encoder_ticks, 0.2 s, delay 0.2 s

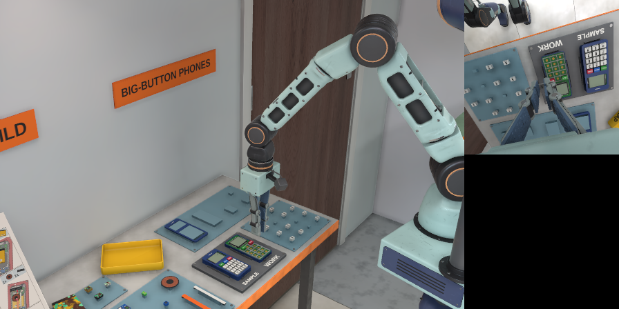R joints -41 31 -12 111 10 39 13, 422 236 62, 0 0 -100, -17 98 0, 12. Torso joints 352. Base. Camera -467 1121 898, 67 -59 -44, -66 -75 0
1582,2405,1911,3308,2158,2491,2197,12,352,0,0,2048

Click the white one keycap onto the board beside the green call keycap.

1524,2432,1922,3279,2160,2491,2266,0,352,0,0,2048
